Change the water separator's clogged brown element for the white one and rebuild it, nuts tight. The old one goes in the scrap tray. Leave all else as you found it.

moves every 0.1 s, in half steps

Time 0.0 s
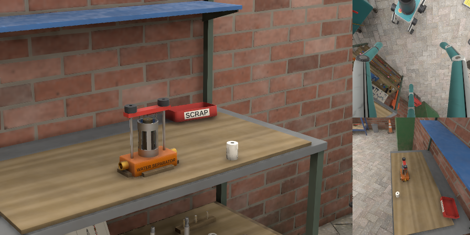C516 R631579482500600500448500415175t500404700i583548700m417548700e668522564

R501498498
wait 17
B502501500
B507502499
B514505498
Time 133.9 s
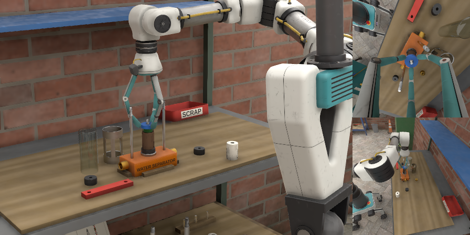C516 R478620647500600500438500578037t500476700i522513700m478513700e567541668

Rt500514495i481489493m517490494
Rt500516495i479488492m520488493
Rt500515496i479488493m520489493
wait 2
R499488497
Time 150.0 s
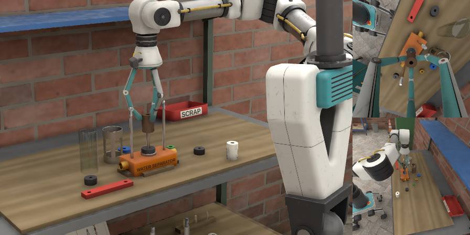C516 R477613647500600500437500578027t500480698i517510699m482510699e567538667

R503420510
R508436533500498500500
R515462564504492501500
R521482599507486505500e545510518
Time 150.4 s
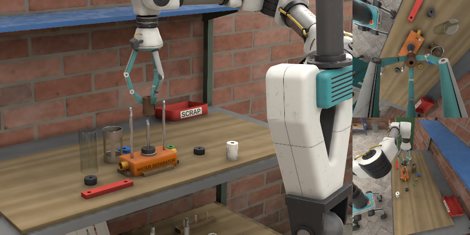C516 R478602651500600500437500577027t500480698i517510699m482510699e569534667

R529500621512476507500i479489492m520490492e555520524
R533512634516470509500e561526526
R534520636519464507500e559530526
R532526636521462506500
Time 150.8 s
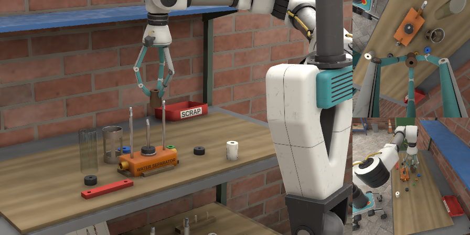C516 R483604673495600507426492567027t500480698i517510699m482510699e578537670

R530528635523462507500
R531530633523462507500
R533532634524462505500
R533532634524460505500e550536516
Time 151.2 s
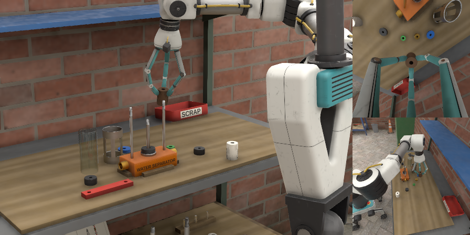C516 R487609696489598517414482548027t500480698i517510699m482510699e587543674

R531534633526462504500e549536513
R531534633526462504500e543532511
R531536633527462502500e536536512
R531538633528462500500e531534508
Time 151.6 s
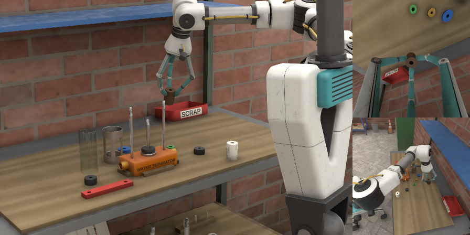C516 R492615718482595527406475525027t500480698i517510699m482510699e594549676

R531538633528464500500
R532538631529464498500
R529538632529464498500
R529540632529464497500
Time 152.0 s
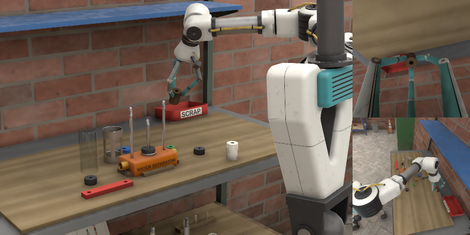C516 R496621741476590536403474502027t500480698i517510699m482510699e598554677

R529542632529468497500e496534505
R529544632525474497500i478489491m521491492e482530502
R525540620520480497500
R517532597
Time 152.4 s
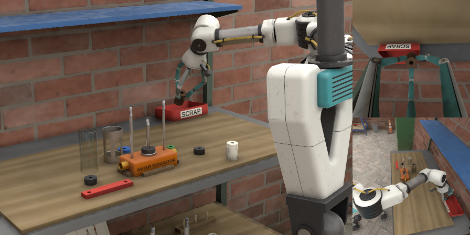C516 R500628764471585544404477483027t500480698i517510699m483511699e596559677

R513524565
R506512533504498500500
hold
R501496498502500501500
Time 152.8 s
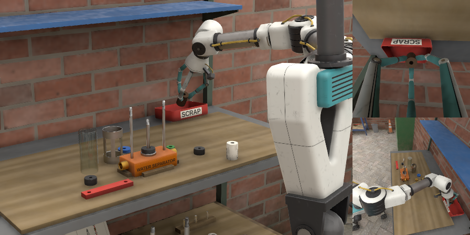C516 R502632773471584545405478479027t500480698i517510699m483511699e592561677

R500496496
hold
R499498497
R495508502
R492522510
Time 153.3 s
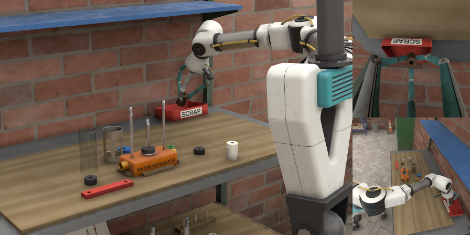C516 R502632773470584546405478479027t500480698i517510699m483511699e592562677

R487536516
R485542522
R486540520
R487536516
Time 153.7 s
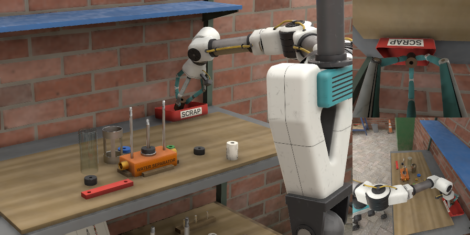C516 R499639777470584545405478479027t500480698i517510699m483511699e585566677

R491526512
R493516508
R497508501t500512497i477490491
R499502497t500509498i483492494m515492495
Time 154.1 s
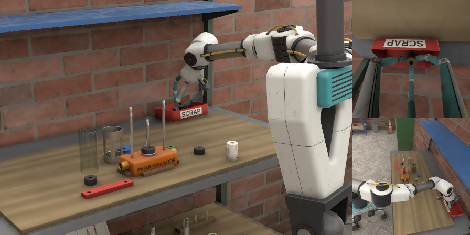C516 R498643779470584545405478479027t500481698i517510699m482511699e580569676

Rt500503499i494497498m505497498
Rt500499500i501500500m500501500
Rt500499500i502500500m500501500
Rt500498500i502500500m499501500
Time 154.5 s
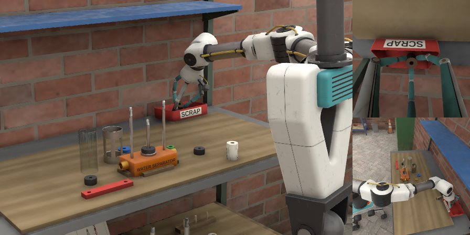C516 R497643779470584546405478479031t500479698i519511699m481512699e580569676

Rt500497500i502501500
Rt500494500i505503500m495502500
hold
Rt500496501
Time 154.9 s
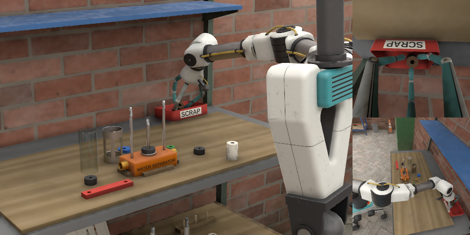C516 R498644779470584546405478479042t500473698i524514699m476514699e580569676

hold
Rt500498501
Ri501501500m499500500
hold
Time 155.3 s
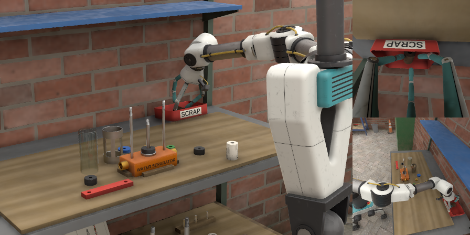C516 R498644779470584546405478479045t500471700i525514699m475514699e580569676

hold
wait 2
R503494493
hold
hold
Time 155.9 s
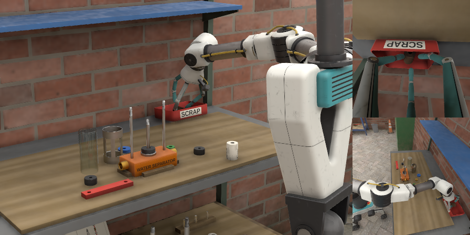C516 R498643779471584546405478479046t500471700i526515699m475514699e580569676

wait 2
R501490492
R505482487
R509470482
R516460472t500501499
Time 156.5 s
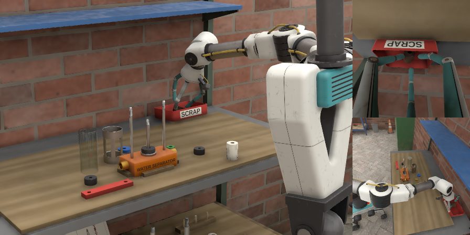C516 R498642778471584546405478479046t500471700i526515699m475514699e583568676

R524454449497502501500t500501500e561470509
R530452424495506502500i500499500e583462507
R539454397488514502500
R544462380481522503500
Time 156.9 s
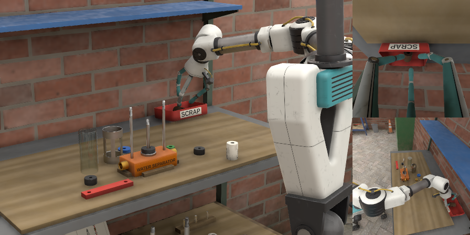C516 R502635768471585545404477483045t500472700i526514699m475514699e596562677

R544470369473530502500
R543476366471534503500
R541478366469536503500
R543482366469538503500e552486493
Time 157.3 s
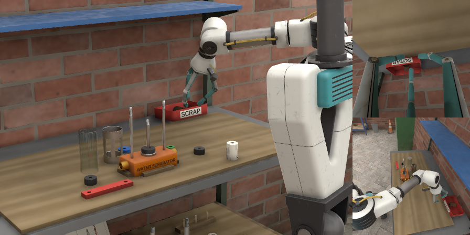C516 R510631747476590537404473503045t500472700i526514699m475514699e609559677

R541484366470540501500
R541486366470540499500
R541490366471540497500
R541492366471540497500
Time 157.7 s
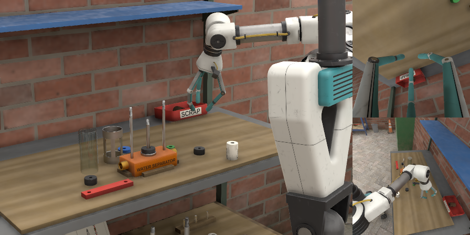C516 R517629725483595527407475529045t500472700i526514699m475514699e617557675

R541492366472540495500
R541490366474542496500
R541492366474542494500
R540494367475542492500
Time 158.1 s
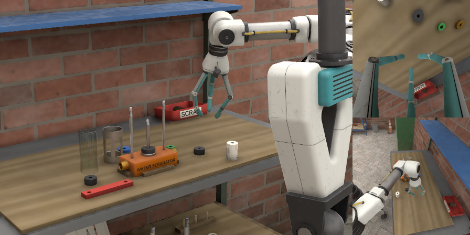C516 R524628703489598516417482552045t500472700i526514699m475514699e622557674

R541496366476542490500
R540498367477540489500
R541500366480536490500
R538504371482530491500
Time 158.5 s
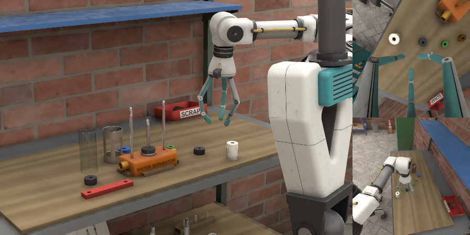C516 R530629681497600506430494571045t500472700i526514699m475514699e625558674

R534508389488522493500
R526510413
R517508446
R509502473498502499500
